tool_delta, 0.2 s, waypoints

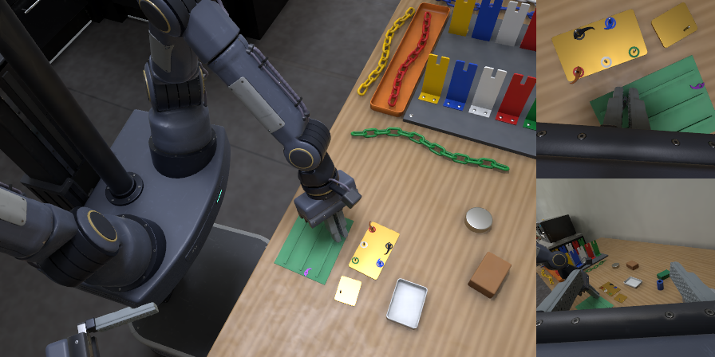R -211 567 121, 94 7 33, 31 13 -94, 110. L 29 842 407, 21 93 -31, -83 0 -55, 7. Camera 1752, -11 83 54, 99 13 0

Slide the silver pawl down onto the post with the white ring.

R500500500500500500500 L500500501500500500501
